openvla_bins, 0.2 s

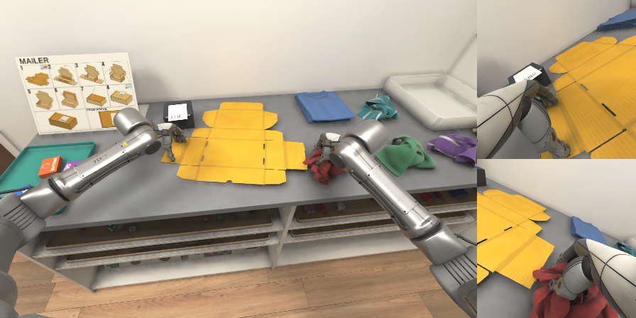R 281 2 771, -18 67 72, 6 -72 69, 7, tips 17 40 133, 24 61 135, 7 65 136, -11 59 132. L -232 -39 832, 20 68 70, -14 73 -67, 84, tips 11 -2 134, 25 -102 135, 8 -102 135, -12 -103 131. Base. Head 9 46. Camera 590, 0 -70 -72

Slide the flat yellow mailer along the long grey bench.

138 118 133 128 128 128 0 128 128 128 128 126 128 128 128 128 128 127 128 128 128 128 128 128 128 211 128 128 128 128 128 128 127 128 128 128 128 128 128 128 128 128 128
